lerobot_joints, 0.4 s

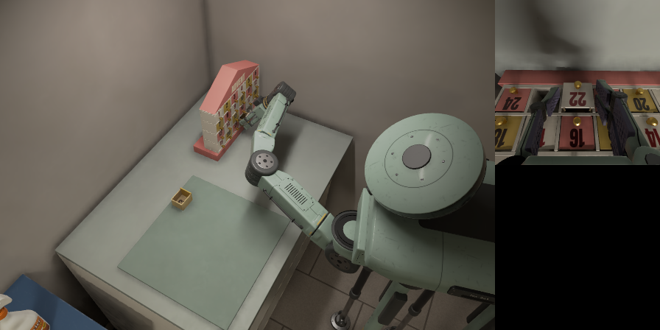R joints 22 104 93 73 -67 -86 -82, 683 -562 77, 59 -14 -79, 24 97 0, 58. Torso joints 551. Base. Camera 352 644 1255, 18 -62 -76, -97 -26 -1
{"j1.pos": 22.5, "j2.pos": 104.1, "j3.pos": 93.0, "j4.pos": 72.8, "j5.pos": -67.2, "j6.pos": -86.1, "j7.pos": -82.2, "grip.pos": 48, "t1.pos": 550.5, "forward.pos": 0.0, "left.pos": 0.0, "turn_left.pos": 0.0}

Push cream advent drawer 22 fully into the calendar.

{"j1.pos": 23.9, "j2.pos": 104.0, "j3.pos": 92.1, "j4.pos": 75.3, "j5.pos": -66.7, "j6.pos": -88.4, "j7.pos": -85.0, "grip.pos": 48, "t1.pos": 550.5, "forward.pos": 0.0, "left.pos": -0.2, "turn_left.pos": 0.0}
